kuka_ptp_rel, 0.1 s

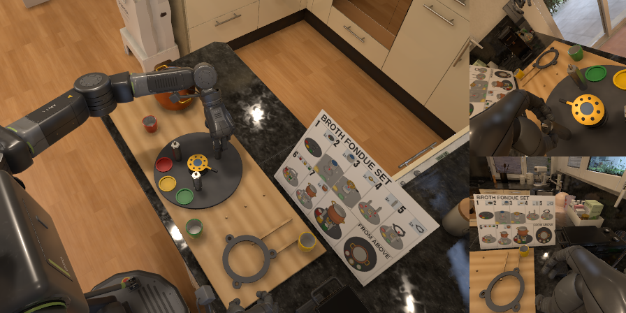R joints 118 99 -109 139 68 -59 82, 367 -311 229, 22 48 -85, 91 -42 0, 35, tips 15 21 124, 24 71 125, 6 72 125, -10 40 66, -22 39 60. L joints 78 26 -75 50 112 -82 -79, 566 153 101, 0 -1 -100, 14 99 -1, 18, tips 15 -29 124, 23 -63 125, 6 -62 125, -10 -43 56, -22 -41 51. Torso joints 387. Base. Camera 244 -437 1074, 30 45 -84, 84 -55 0

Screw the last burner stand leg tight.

R: GRIP(35.1)
L: PTP_REL {A1 -0.34, A2 1.09, A3 0.15, A4 1.89, A5 -0.34, A6 1.72, A7 2.64}
L: GRIP(3.1)
L: SET_thumb({thumb_x 0.4, thumb_y 0.8, thumb_z 1.2})
